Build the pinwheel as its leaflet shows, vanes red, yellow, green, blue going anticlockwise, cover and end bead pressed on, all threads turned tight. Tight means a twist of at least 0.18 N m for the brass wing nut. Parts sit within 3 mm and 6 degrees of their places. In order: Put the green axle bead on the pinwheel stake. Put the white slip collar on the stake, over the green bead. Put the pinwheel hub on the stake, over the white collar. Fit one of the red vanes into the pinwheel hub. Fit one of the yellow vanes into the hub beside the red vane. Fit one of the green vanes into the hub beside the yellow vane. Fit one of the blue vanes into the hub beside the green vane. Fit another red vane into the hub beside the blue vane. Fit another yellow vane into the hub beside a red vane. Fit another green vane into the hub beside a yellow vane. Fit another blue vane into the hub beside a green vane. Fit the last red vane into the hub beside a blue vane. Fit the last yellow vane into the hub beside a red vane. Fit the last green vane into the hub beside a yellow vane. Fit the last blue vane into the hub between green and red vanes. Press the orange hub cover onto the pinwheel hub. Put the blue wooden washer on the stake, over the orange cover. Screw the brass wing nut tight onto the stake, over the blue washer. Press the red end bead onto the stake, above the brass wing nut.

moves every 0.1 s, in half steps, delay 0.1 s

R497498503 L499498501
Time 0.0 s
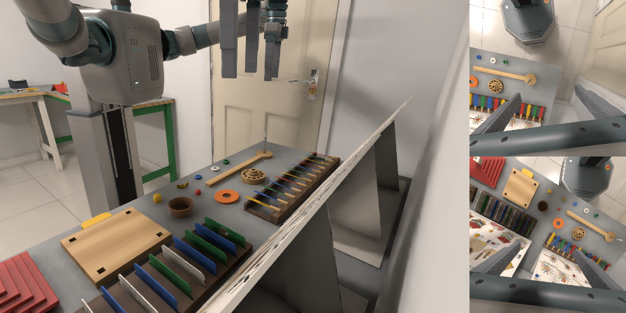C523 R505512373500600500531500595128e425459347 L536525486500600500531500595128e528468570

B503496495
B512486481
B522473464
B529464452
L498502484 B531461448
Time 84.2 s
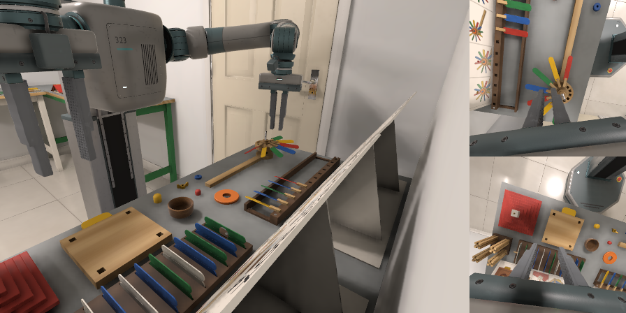C523 R443541331500600500549500587050e360482312 L538562448500600500404500528018e548484535

L515522343499406499500
L514524341499406499500
L517524341499406499503
L517526341499406499500
L515532346499410496500
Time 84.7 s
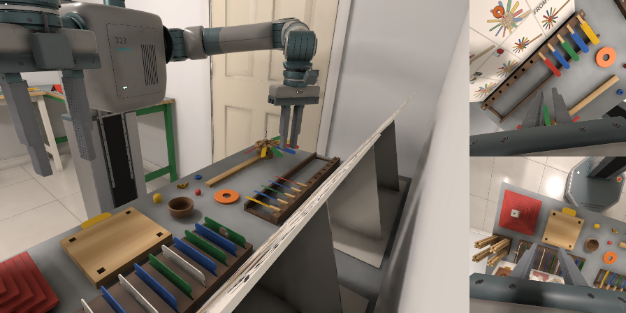C523 R443541331500600500549500587050e360482312 L542567415499600501407499463021e548486502

L516542354499414496500
L512554384497430497500
L508562425497454497500
L505554463497476497500
L503534489
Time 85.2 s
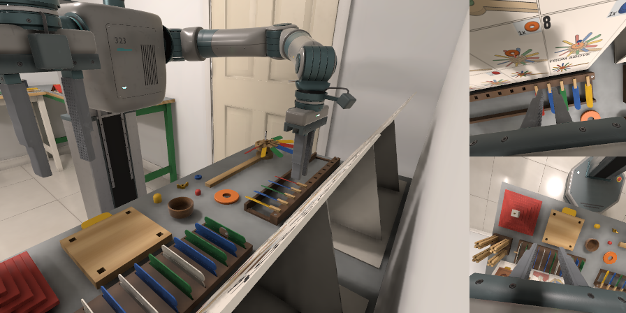C523 R442541330500600500549500587050e360482312 L544576390499600501436500423021e540494475

hold
hold
L500500503
L500500503500500500500
hold
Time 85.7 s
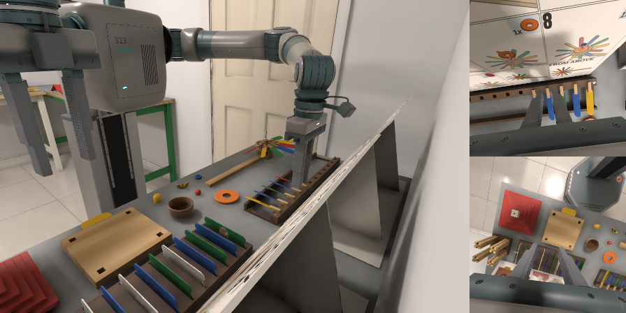C523 R442541331500600500549500587050e360482312 L545580389500600500438500422021e539496473

L500498503
L500500503
L500508503
L500520503
L500528503
L500528503
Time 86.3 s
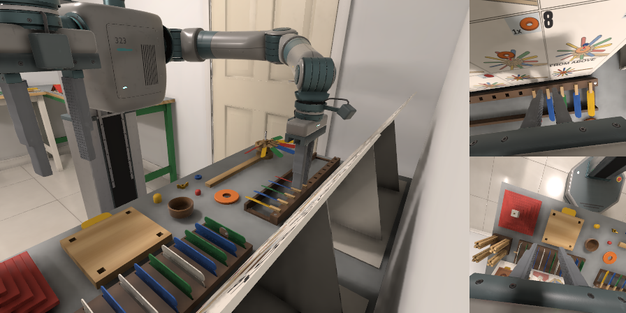C523 R442541331500600500549500587050e360482312 L545581389500600500438500422021e539497473

L500520503
hold
hold
L497498503500498500479
L497498503
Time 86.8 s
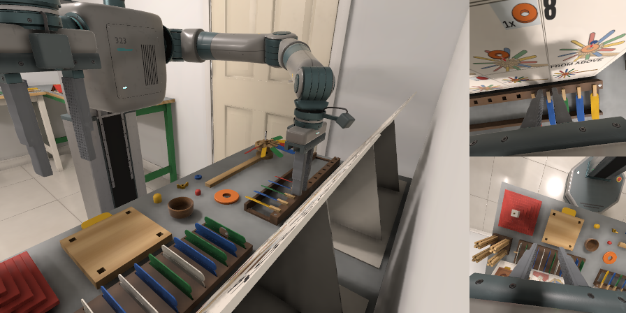C523 R443541331500600500549500587050e360482312 L545585389500600500438500422021e539500473

hold
hold
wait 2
L500474503e499482496
L499446504500502500500
L497406514500506500500
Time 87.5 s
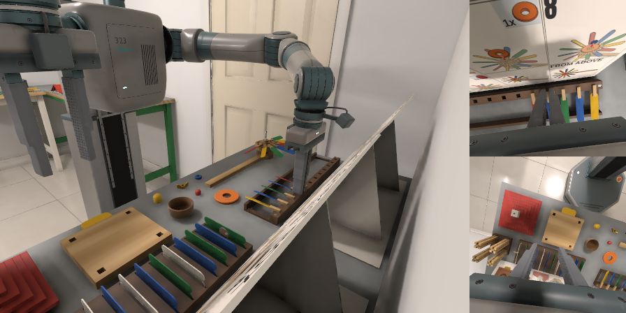C523 R443541331500600500549500587050e360482312 L545585389500600500439500421007e539499473

L495382531500512500500
L491380567500524500500
L486398601499536501500
L480432633500548503500
L478462653501556501500
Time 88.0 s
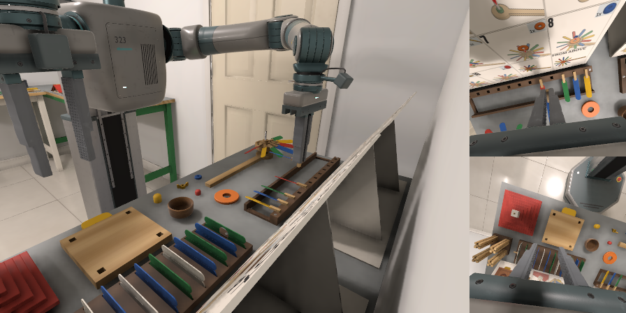C523 R442541331500600500549500587050e360481312 L544564397501600500430500429007e543486483

L475484662501562501500
L475494665501564501500
L474498666501564501500e516500651
L474500666501562501500e506498650
L472502667501562501500
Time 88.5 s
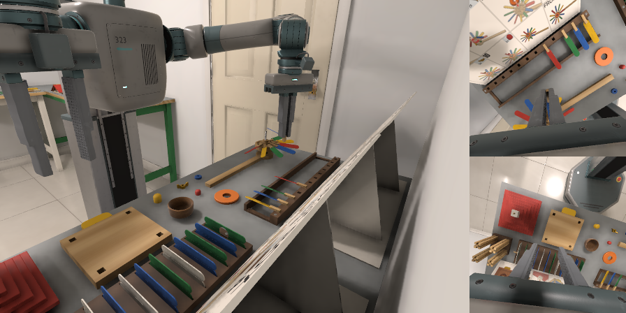C523 R443541331500600500549500587050e360482312 L539559428501600499407500463007e549482513

L474502666503562503500
L473506663503562503500
L476514652503558503500
L481530618501544501500
L487542574501528501500
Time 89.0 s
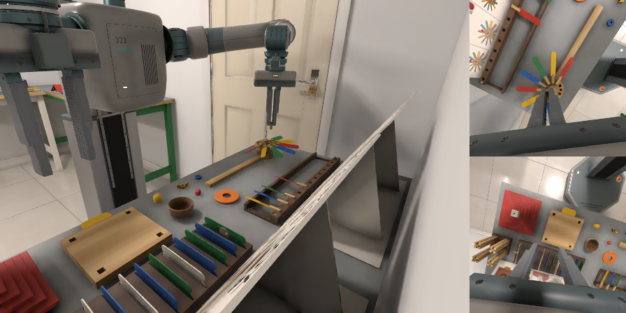C523 R443541331500600500549500587050e360482312 L534560461500600499400500505007e546484545

L492536537
L497522514
hold
hold
hold
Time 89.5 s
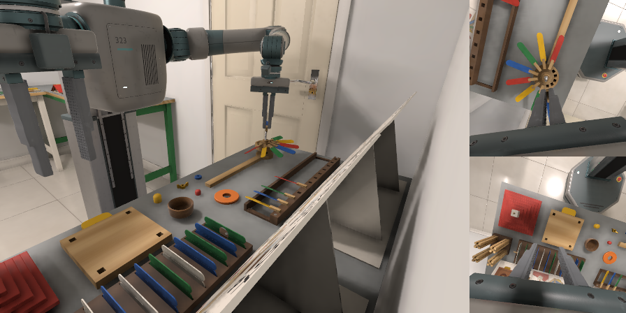C523 R443541331500600500549500587050e360482312 L532566470499600500402499517007e544488554

L499516501
L499534501e503510494
L499546501e504520493
L500548503e503522491
L500542503
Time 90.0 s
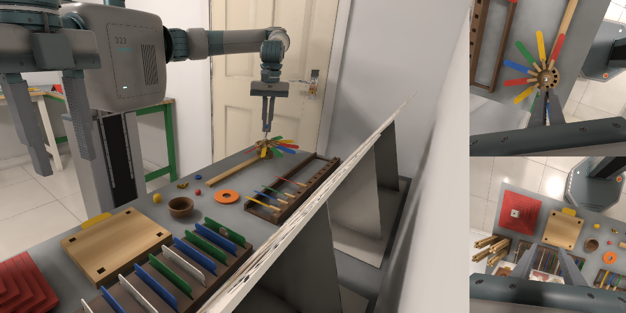C523 R443541331500600500549500587050e360482312 L532570470500600500402500517007e545490553

L500532503
L499518501
hold
hold
hold
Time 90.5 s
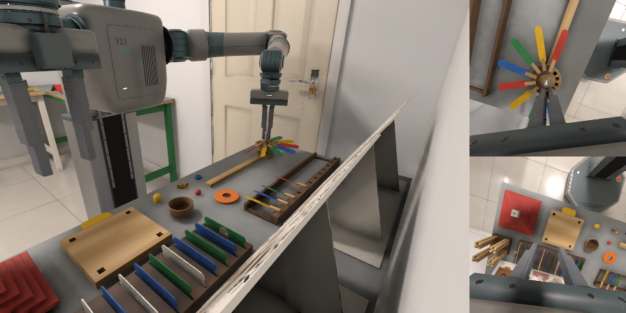C523 R443541331500600500549500587050e360482312 L533577470500600500402500517007e545493553

hold
L499498501500500500510
L499498501500500500507
hold
hold
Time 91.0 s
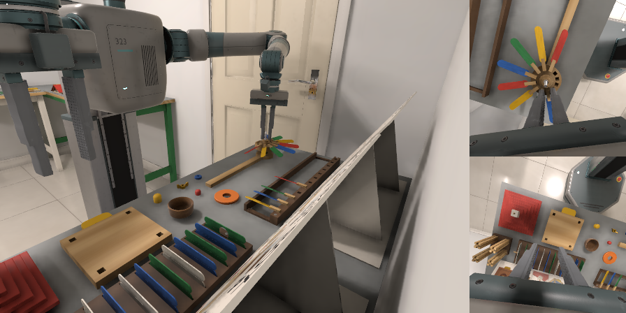C523 R443541331500600500549500587050e360482312 L532577470500600500402500517014e545493553

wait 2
L499484501
L499458501
L501426493499498499500
L505402477499490499500
L513412443500476500503e510446443
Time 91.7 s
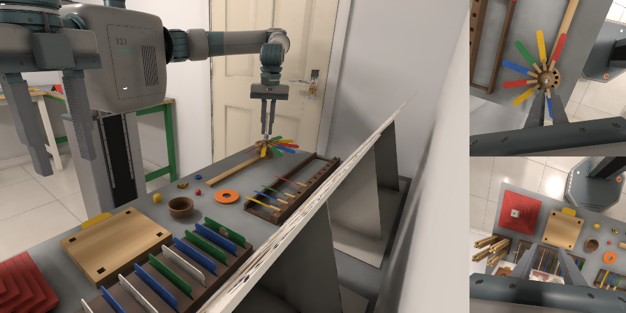C523 R443541331500600500549500587050e360482312 L533570469500600500401500517014e545491553

L523448398500456500500
L533488359501442501500
L536514338500432500500
L538524331501430499500
L536526330500428497500
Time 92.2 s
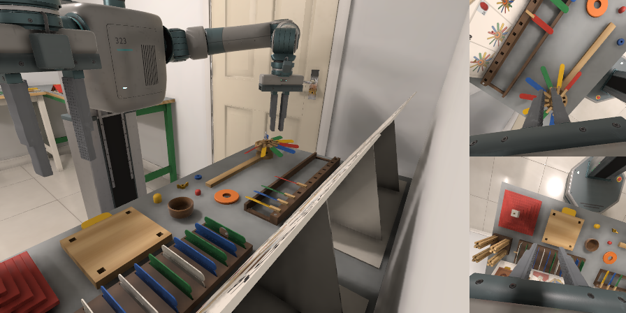C523 R443541331500600500549500587050e360482312 L539563446499600500401499483017e548484533

L536528330499428499504
L538528331497428497500
L538534334497428497503
L538542339497432497500e463532337
L530554368497444497500
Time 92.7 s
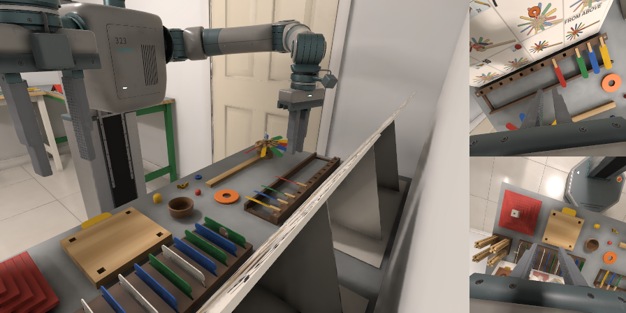C523 R443541331500600500549500587050e360482312 L547569411499600501422500437021e548488499

L521564412497462497500
L512558456499478496500
L507540484
hold
hold
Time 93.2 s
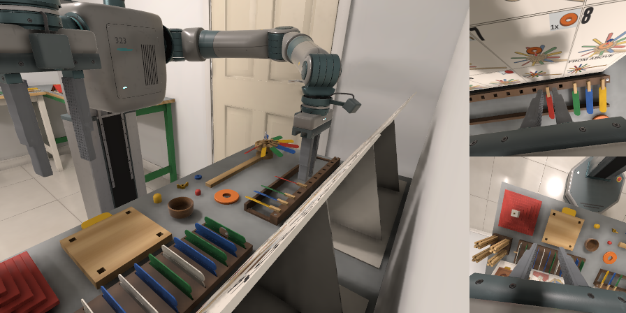C523 R443541331500600500549500587050e360482312 L550579396500600501438500422021e542495480

hold
hold
L500510503
L500520503
L500528503
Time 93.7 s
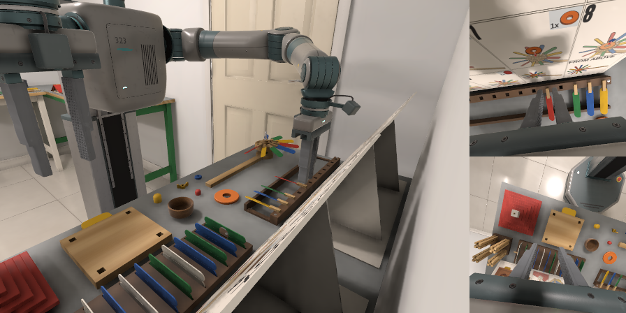C523 R442541331500600500549500587050e360482312 L550580396500600500438500422021e542496480

L500528503
L500520503
hold
hold
L499498501499500501479
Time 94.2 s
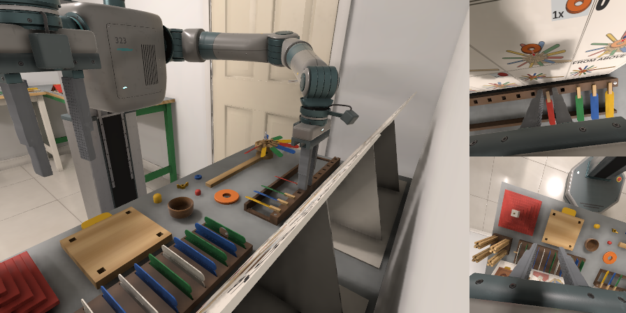C523 R443541331500600500549500587050e360482312 L550585396500600500438500422021e542499479

L499498501
hold
hold
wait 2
L499470504
L497440506
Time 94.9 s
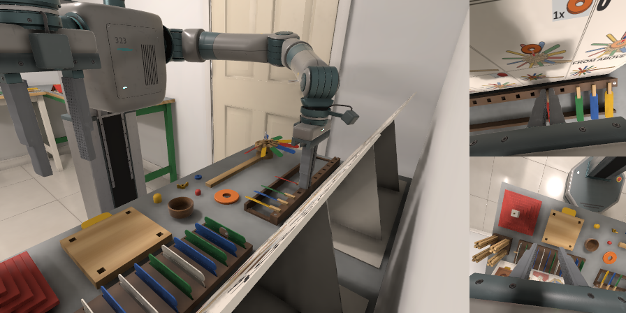C523 R443541331500600500549500587050e360482312 L550585396500600500438500422007e542499480

L496396518500504500500
L489374540500508500500
L477378578500516500500
L465402617501524501500
L458440648501530501500
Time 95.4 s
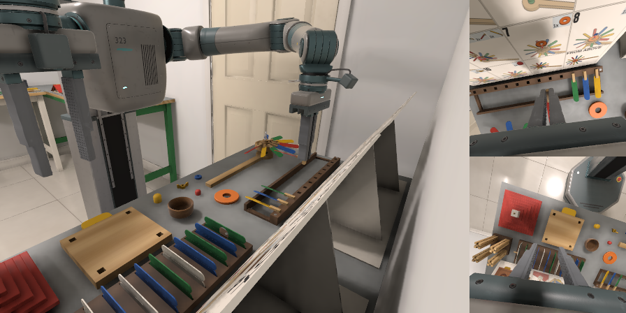C523 R442541331500600500549500587050e360482312 L548565403501600499434500425007e544488487

L454470664501534501500
L450490671501536501500e519486654
L450498674501538501500
L448500675503538503500
L448502675503538503500
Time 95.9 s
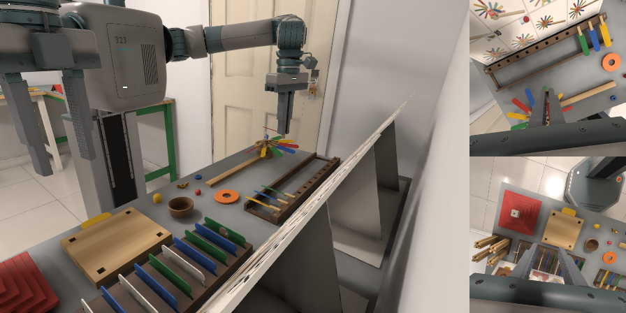C523 R443541331500600500549500587050e360482312 L539559436501600499418500443007e549482517

L448504672503538503500
L452510662501536501500
L463528625501526501500e477518614
L475544584501516501500
L487540543
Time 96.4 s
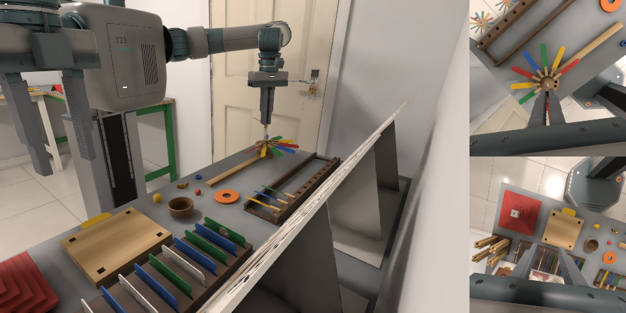C523 R442541331500600500549500587050e360482312 L530562466501600499407500464007e546484548

L493524519501504501500
hold
L497502503
hold
hold
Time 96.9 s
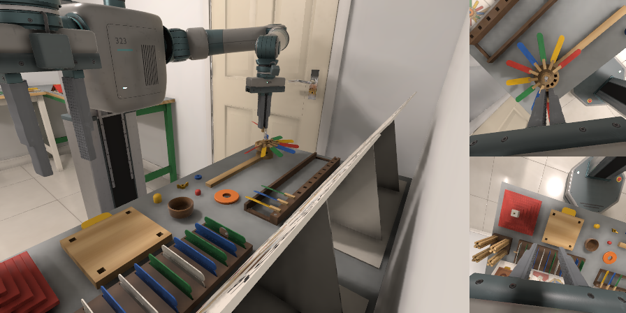C523 R443541331500600500549500587050e360482312 L529566470500600500406500466007e545487553

hold
L499516501
L499532501
L499546501
L499548501
L499542501
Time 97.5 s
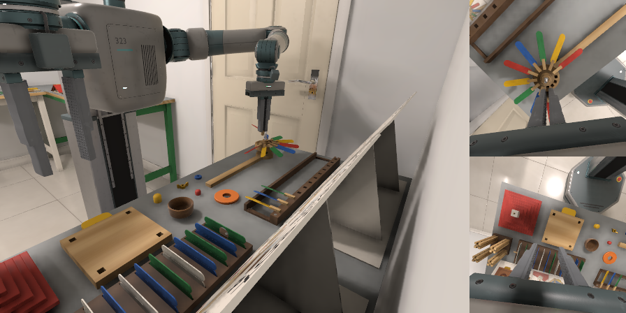C523 R443541331500600500549500587050e360482312 L529570470500600500406500466007e545489552

L497532503
L499518501
hold
hold
hold
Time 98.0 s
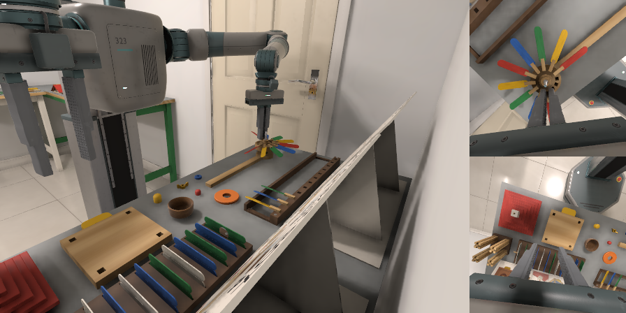C523 R443541331500600500549500587050e360482312 L529577470500600500406500466007e545493552

hold
L500500503500500500510
L500500503500500500507
hold
L499498501
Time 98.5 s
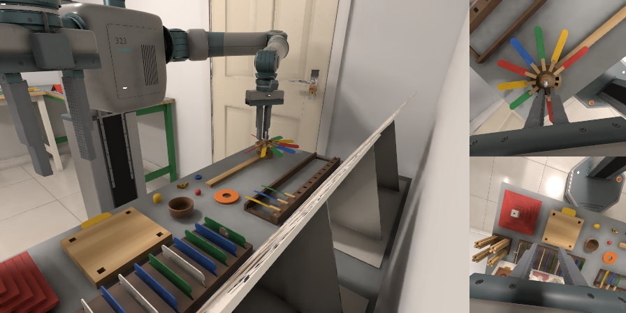C523 R443541331500600500549500587050e360482312 L529577470500600500406500466014e545493552

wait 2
L499484501
L499458501
L499428496500498500500e499458499
L498402482500496500500e500440483
L498408448500492500500
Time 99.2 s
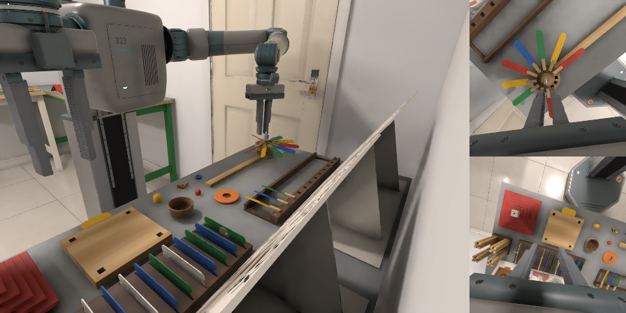C523 R443541331500600500549500587050e360482312 L529570469500600500406500465014e545490552

L497442400500484500500
L496482360500478500503
L495506337500474500500
L497516330500474500500e511504319
L495518329499474499500
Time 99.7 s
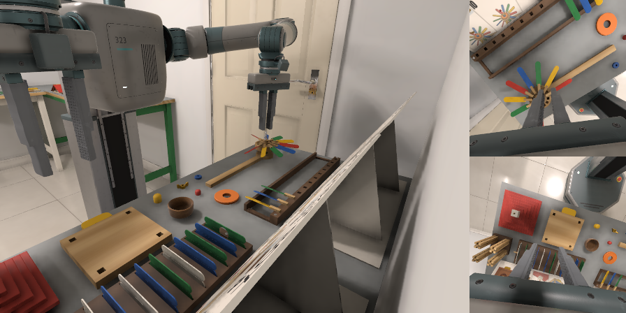C523 R443541331500600500549500587050e360482312 L529562446499600500411500454017e549483531

L494518330499474499500
L494520330499472499500
L497520330499472499503
L498520329497472497500
L497520327497474497500
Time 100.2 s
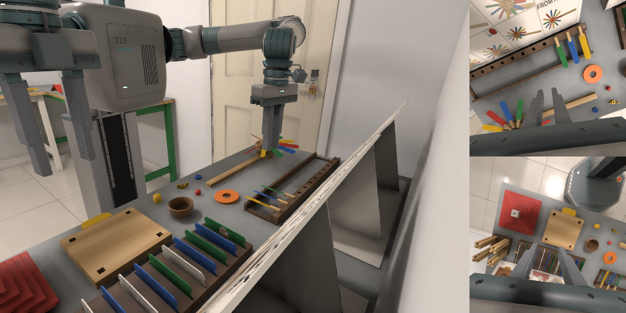C523 R443541331500600500549500587050e360482312 L528566411499600501422500438020e547485496

L497520327497474497500
L497526333496474499500
L498536340496474499500
L499548368497478497503
L498560412
